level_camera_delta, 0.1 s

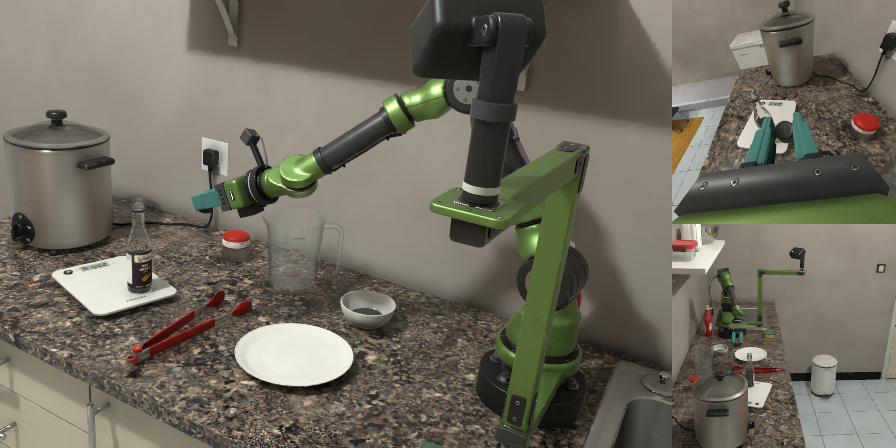R -208 412 1193, -78 40 47, 51 -2 86, 27. Camera 625, 3 35 94, 100 -8 0

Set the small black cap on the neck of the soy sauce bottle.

R477489500497490496473
